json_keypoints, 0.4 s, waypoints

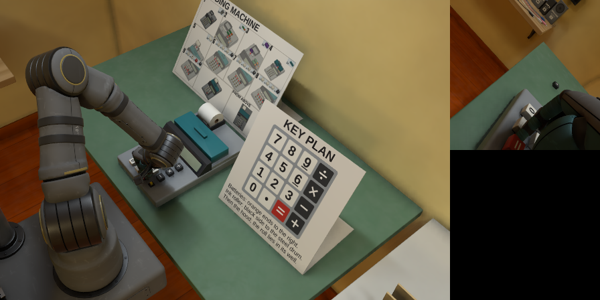R 312 225 51, 1 3 -100, 2 100 3, 6, tips 13 27 104, 13 53 105, 6 38 53. Base. Camera -51 -571 1101, 41 52 -75, 79 -61 1
{"arm": {"points": [311.1, 220.8, 170.5, 311.8, 211.7, 50.2, 312.2, 237.5, 51.0], "thumb": [13.0, 26.9, 104.0], "index": [13.3, 52.8, 105.3], "middle": [5.8, 37.6, 52.7]}, "base": [0.0, 0.0, 0.000]}

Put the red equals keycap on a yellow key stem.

{"arm": {"points": [311.2, 220.7, 170.6, 311.8, 209.6, 50.2, 312.3, 239.4, 51.1], "thumb": [13.0, 24.4, 104.1], "index": [13.2, 55.9, 105.6], "middle": [5.8, 37.1, 53.3]}, "base": [-0.1, 0.0, 0.000]}
